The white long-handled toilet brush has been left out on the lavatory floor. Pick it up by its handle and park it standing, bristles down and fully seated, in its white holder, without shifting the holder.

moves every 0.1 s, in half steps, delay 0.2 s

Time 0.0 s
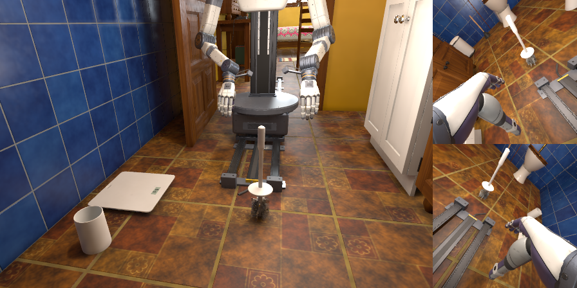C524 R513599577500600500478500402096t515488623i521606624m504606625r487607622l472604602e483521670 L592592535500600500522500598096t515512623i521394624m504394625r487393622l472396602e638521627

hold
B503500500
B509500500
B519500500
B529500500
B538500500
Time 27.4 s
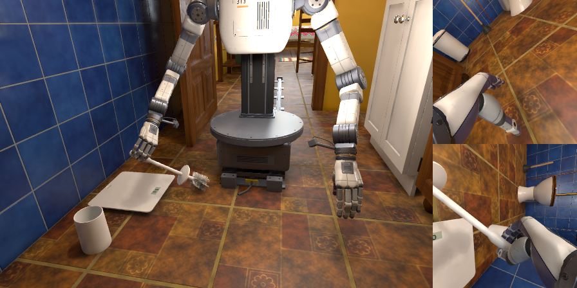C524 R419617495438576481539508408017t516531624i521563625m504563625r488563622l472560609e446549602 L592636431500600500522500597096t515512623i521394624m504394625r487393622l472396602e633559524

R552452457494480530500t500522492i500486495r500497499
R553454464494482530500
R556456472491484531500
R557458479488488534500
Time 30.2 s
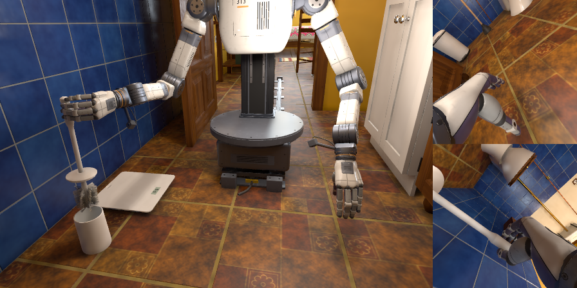C524 R388554440404496472528503404017t515531624i521563625m504563625r487563622l472560609e447560557 L592636431500600500522500597096t515512623i521394624m504394625r487393622l472396602e633559524

R494500495
hold
hold
hold
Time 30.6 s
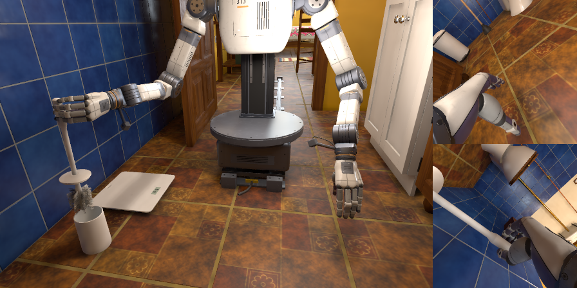C524 R385554438404496472528503404017t515531624i521563625m504563625r487563622l472560609e446559554 L592636431500600500522500597096t515512623i521394624m504394625r487393622l472396602e633559524

R500504500
R500508500501500498500
R502512501502500496500
R502512501504500497500
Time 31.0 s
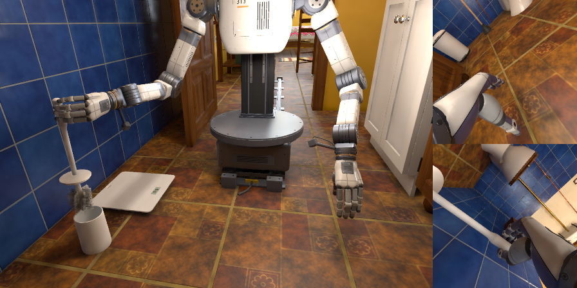C524 R385555438404496471529503404017t515531624i521563625m504563625r487563622l472560609e446559554 L592636431500600500522500597096t515512623i521394624m504394625r487393622l472396602e633559524

R500512500
R500512500501500498500
R500512500
R500512500
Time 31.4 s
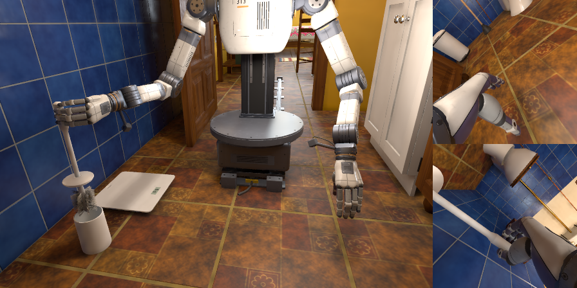C524 R385558438404498471529504404017t515531624i521563625m504563625r487563622l472560609e446559554 L592636431500600500522500597096t515512623i521394624m504394625r487393622l472396602e633559524

R500512500
R500512500
R500510500
hold
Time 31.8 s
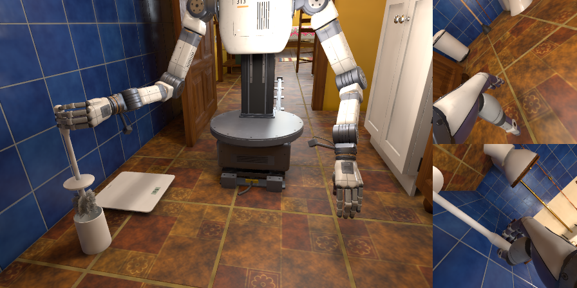C524 R385560438404499471529504404017t515531624i521563625m504563625r487563622l472560609e447560554 L592636431500600500522500597096t515512623i521394624m504394625r487393622l472396602e633559524

hold
hold
R500508500
R500518500
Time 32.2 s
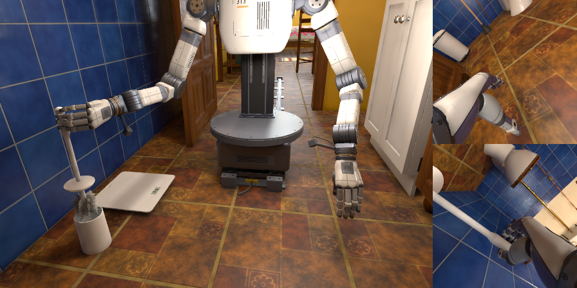C524 R385561438404499471529504404017t515531624i521563625m504563625r487563622l472560609e449560553 L592636431500600500522500597096t515512623i521394624m504394625r487393622l472396602e633559524

R500538500
R498552499i499485495e550518480
R500562500e563518471
R500562500e551512474
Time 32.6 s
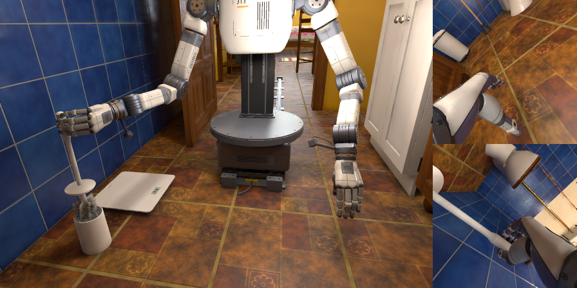C524 R385566438404499471529504404017t515531624i521563625m504563625r487563622l472560609e452562552 L592636431500600500522500597096t515512623i521394624m504394625r487393622l472396602e633559524

R502568501e507500490
R501570498e460488505
R499562502e447482508
R499546502500500500500e462486501
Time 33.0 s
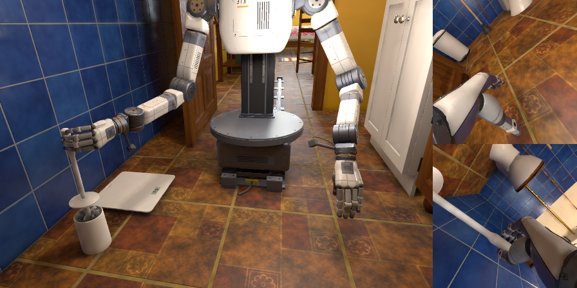C524 R385579438404499471529504404017t515531624i521562625m504563625r487563622l472560609e460564548 L592636431500600500522500597096t515512623i521394624m504394625r487393622l472396602e633559524

R494532495504500497500
R487520485510500494500
R491510478512500493500
R501506480513500497500
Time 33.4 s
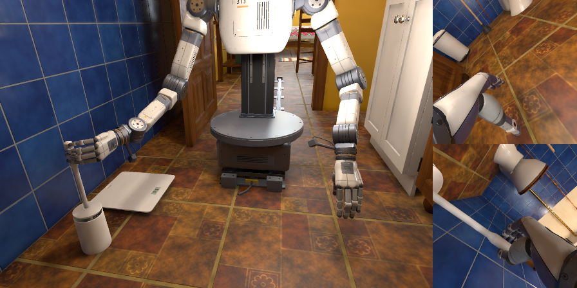C524 R384588437404500471528505404017t515531624i521562625m504563625r487563622l472560609e452561548 L592636431500600500522500597096t515512623i521394624m504394625r487393622l472396602e633559524

R513506486508500506500
R524506496502500514500
R527504509494500517500
R524504523487498514500
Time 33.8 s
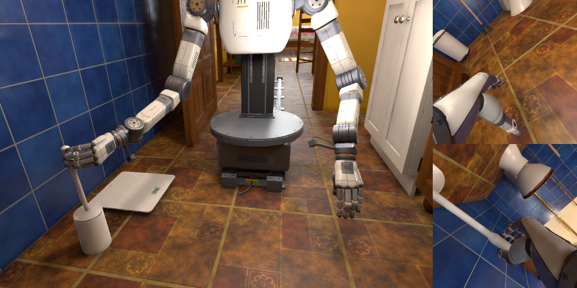C524 R385590434404501472528512405017t515531624i521563625m504563625r487563622l472560609e456561543 L592636431500600500522500597096t515512623i521394624m504394625r487393622l472396602e633559524

R514502531483498507500
R501504534482498500500
R488504530484500492500
R475504523489500486500
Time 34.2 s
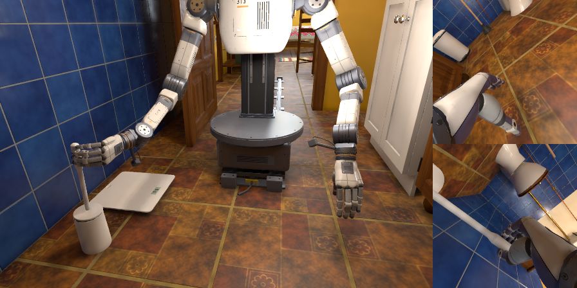C524 R389589438405491471528505404017t515531624i521562625m504563625r487563622l472560609e452561548 L592636431500600500522500597096t515512623i521394624m504394625r487393622l472396602e633559524

R471502510495500482500
R467502499503498481500
R472502484510498485500
R478502476515500487500t502521493i499485494
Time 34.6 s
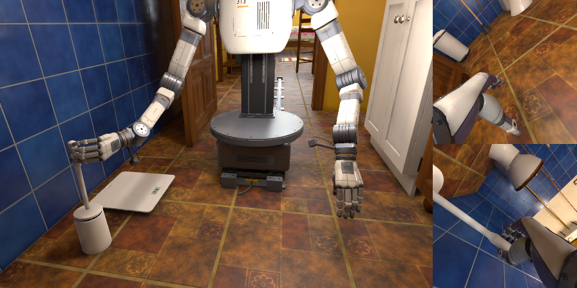C524 R384589442404498472528496404017t515531624i521562625m504563625r487563622l472560609e448560552 L592636431500600500522500597096t515512623i521394624m504394625r487393622l472396602e633559524

R495504469518500495500
R509506469519500503500
R518506482511500510500
R522508500501500512500
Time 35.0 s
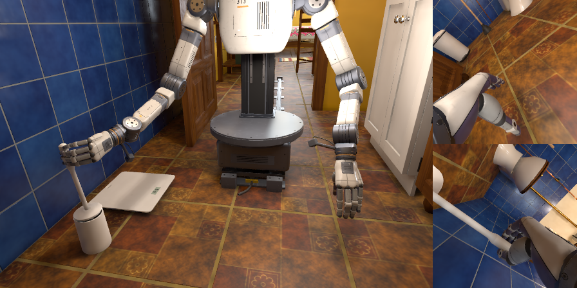C524 R381590437404506471529504404017t515531624i521562625m504563625r487563622l472560609e450560547 L592636431500600500522500597096t515512623i521394624m504394625r487393622l472396602e633559524

R517506515493500510500
R509506518490500506500
R502506514
R501506507497498501500
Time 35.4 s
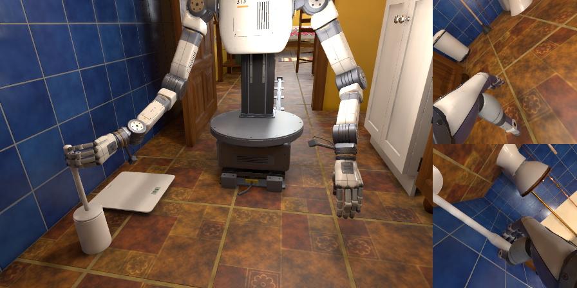C524 R385590437404500472528506404017t515531624i520562625m504563625r487563622l472560609e452560546 L592636431500600500522500597096t515512623i521394624m504394625r487393622l472396602e633559524

hold
hold
hold
R501502498503500499500
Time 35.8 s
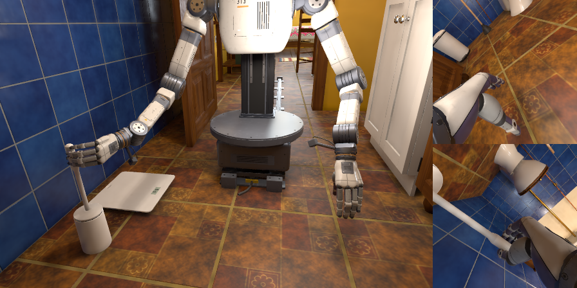C524 R385590438404498471529504404017t514531624i520562625m504563625r487563622l472560609e449560548 L592636431500600500522500597096t515512623i521394624m504394625r487393622l472396602e633559524

R501498494504500500500
R503498490506500501500
R504498487506500501500
R504496487505500503500
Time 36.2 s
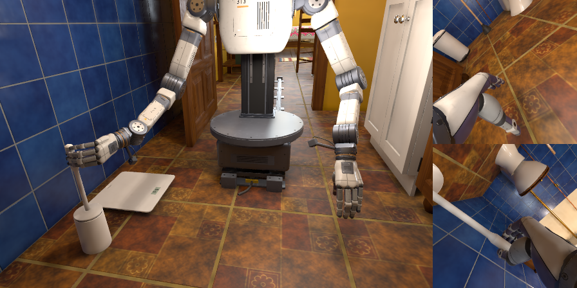C524 R385590437404499471529506404017t515531624i520562625m504563625r487563622l472560609e450560548 L592636431500600500522500597096t515512623i521394624m504394625r487393622l472396602e633559524

R503496488504500502500
R502498492
R501500494
R500500496
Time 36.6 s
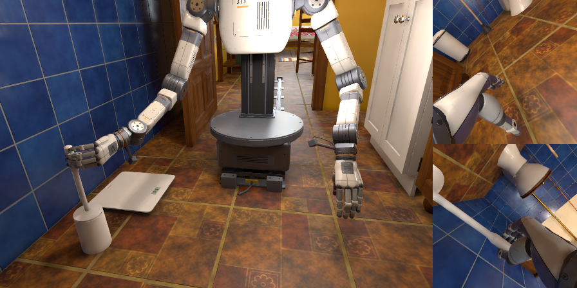C524 R386590435404499471529510405017t515531624i521562625m504563625r487563622l472560609e452560545 L592636431500600500522500597096t515512623i521394624m504394625r487393622l472396602e633559524

R502500496
R501502498
R501502503498500499500
R497502510494500499500
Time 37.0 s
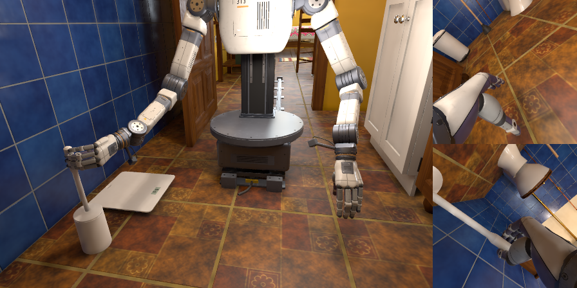C524 R386590434404499471529510405017t515531624i521562625m504563625r487563622l472560609e452560544 L592636431500600500522500597096t515512623i521394624m504394625r487393622l472396602e633559524

R496502513492500498500
R495504515490500497500
R495504515493500496500
R496504513495500497500
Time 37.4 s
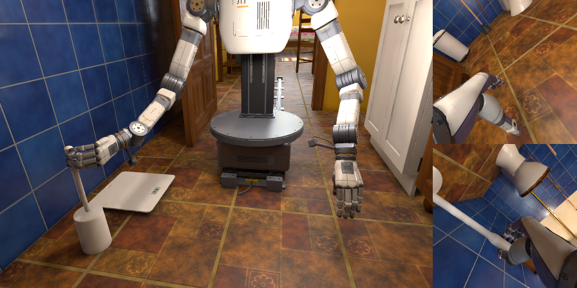C524 R385591436404499471529506404017t515531624i521562625m504563625r487563622l472560609e451560545 L592636431500600500522500597096t515512623i521394624m504394625r487393622l472396602e633559524

hold
hold
R499500502
hold
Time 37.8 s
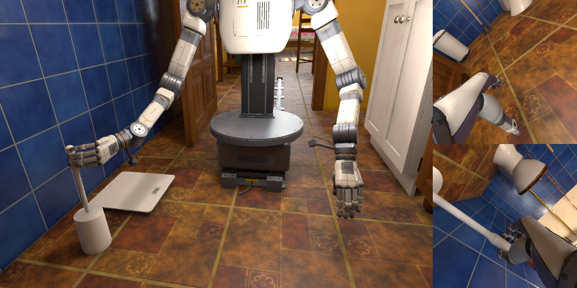C524 R385591438404499471529503404017t515531624i521562625m504563625r487563622l472560609e449559548 L592636431500600500522500597096t515512623i521394624m504394625r487393622l472396602e633559524

hold
hold
Rt501511497i500492497m500498499r500499500
Rt499500500i500499500m500499500r500499500
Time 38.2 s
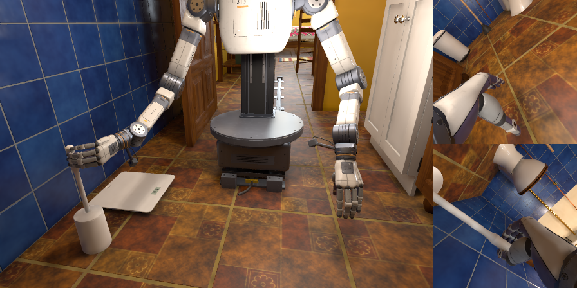C524 R385591438404499471529502404017t515531624i521562625m504563625r487563622l472560609e449559548 L592636431500600500522500597096t515512623i521394624m504394625r487393622l472396602e633559524

Rt500498500i500502500m500502500r500502500l500502500
Rt500496500i500504500m500504500r500504500l500505500
Rt500490499i500511500m500510500r500508500l500516500
Rt500478500i500525500m500518501r500520500l500523501
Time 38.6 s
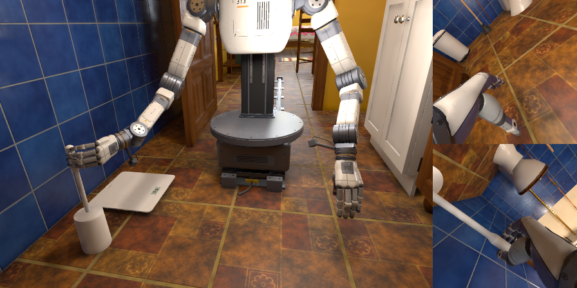C524 R385591438404499471529502404021t515528625i521564625m504564625r487564622l472561609e449559548 L592636431500600500522500597096t515512623i521394624m504394625r487393622l472396602e633559524

Rt500478500m500522501l500522500
Rt500485500i500514500r500513500l501513499
Rr500509500l501507498
hold
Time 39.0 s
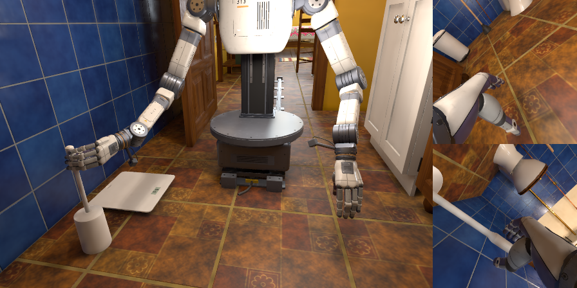C524 R385591438404499471529502404064t515507625i521587625m504585626r487583622l472587610e449559548 L592636431500600500522500597096t515512623i521394624m504394625r487393622l472396602e633559524

hold
hold
hold
hold
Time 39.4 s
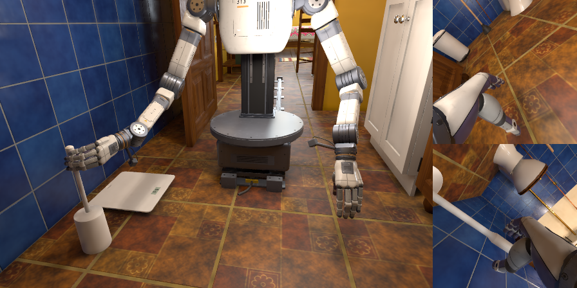C524 R385591438404499471529502404071t515504624i521589625m504589626r487589622l473591609e449559548 L592636431500600500522500597096t515512623i521394624m504394625r487393622l472396602e633559524

R502500501
R506500501
R513500504e518510504
R523500507e524514510
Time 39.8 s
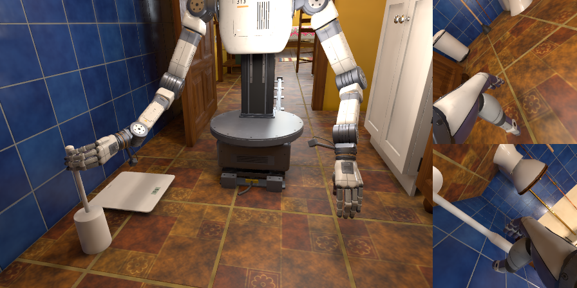C524 R385591438404499471529502404071t515504624i521589625m504589626r487590622l473591609e449559548 L592636431500600500522500597096t515512623i521394624m504394625r487393622l472396602e633559524

R535502510
R543502512
R553500519
R562498524
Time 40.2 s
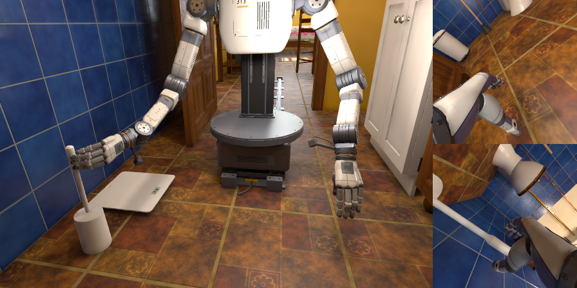C524 R390591439404499471529502404071t515504624i521589625m504589626r487590622l473591609e453561550 L592636431500600500522500597096t515512623i521394624m504394625r487393622l472396602e633559524

R571496533
R573492542
R568486551e543514563
R564482556e519504570
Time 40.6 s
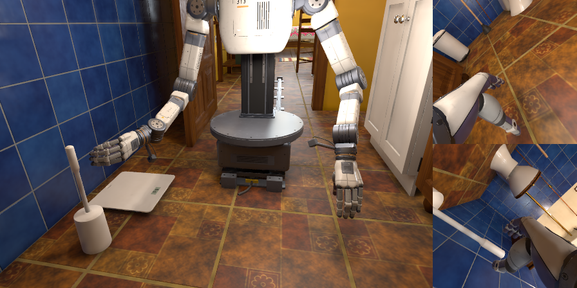C524 R403591445404500471529503404071t515504624i521589625m504589626r487590622l473591609e462566557 L592636431500600500522500597096t515512623i521394624m504394625r487393622l472396602e633559524

R554482553e505498567
R544486546e509498554
R532490534
R521494521
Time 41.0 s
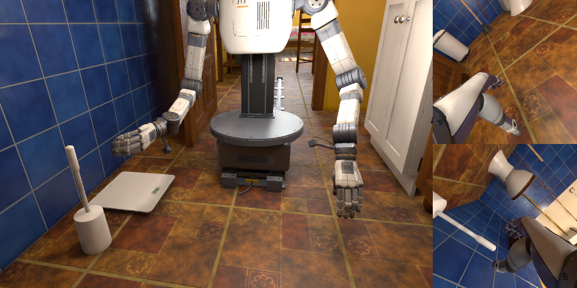C524 R415588455404500471529502404071t515504624i521589625m504589626r487590622l473591609e468567570 L592636431500600500522500597096t515512623i521394624m504394625r487393622l472396602e633559524

R510496512
R504498506
hold
R500500500
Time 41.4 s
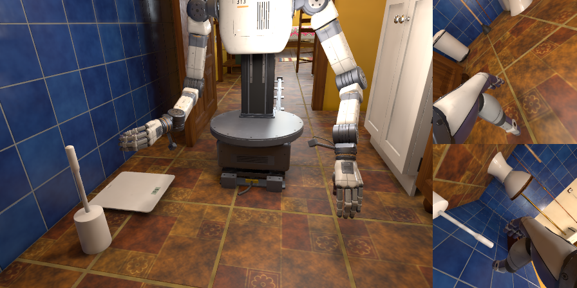C524 R419586459404499471529502404071t515504624i521589625m504589626r487590622l473591609e470567576 L592636431500600500522500597096t515512623i521394624m504394625r487393622l472396602e633559524

hold
hold
hold
hold
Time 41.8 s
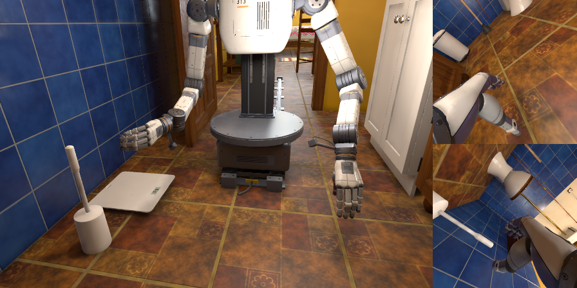C524 R419586459404499471529502404071t515504624i521589625m504589626r487590622l473591609e470567576 L592636431500600500522500597096t515512623i521394624m504394625r487393622l472396602e633559524

hold
hold
hold
hold
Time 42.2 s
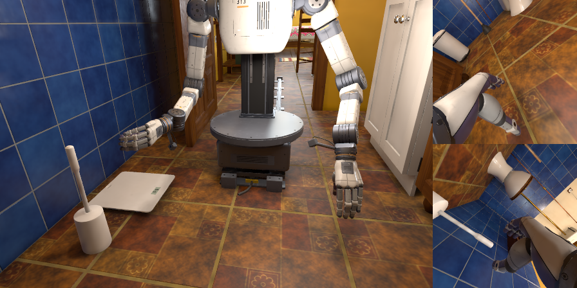C524 R419586459404499471529502404071t515504624i521589625m504589626r487590622l473591609e470567576 L592636431500600500522500597096t515512623i521394624m504394625r487393622l472396602e633559524

hold
hold
hold
hold
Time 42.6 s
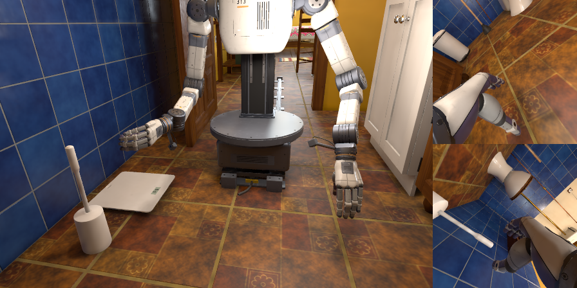C524 R419586459404499471529502404071t515504624i521589625m504589626r487590622l473591609e470567576 L592636431500600500522500597096t515512623i521394624m504394625r487393622l472396602e633559524

hold
hold
hold
hold
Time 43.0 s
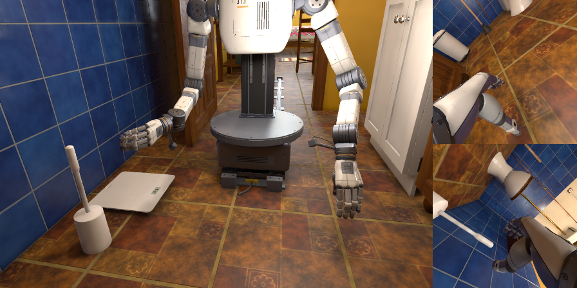C524 R419586459404499471529502404071t515504624i521589625m504589626r487590622l473591609e470567576 L592636431500600500522500597096t515512623i521394624m504394625r487393622l472396602e633559524

done
